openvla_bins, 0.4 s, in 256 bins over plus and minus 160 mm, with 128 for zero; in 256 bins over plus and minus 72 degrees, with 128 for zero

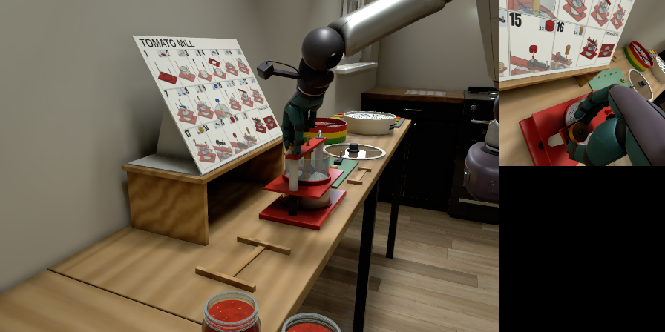R 100 -46 892, 0 96 28, -16 -28 95, 34, tips 15 22 124, 24 71 126, 6 72 125, -10 40 66, -22 40 59. Base. Camera 395, 0 -96 -29

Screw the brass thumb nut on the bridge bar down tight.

128 128 127 128 54 106 89 128 128 128 128 128 128 128 128 128 128 128 128 129 128 128 128 128 128
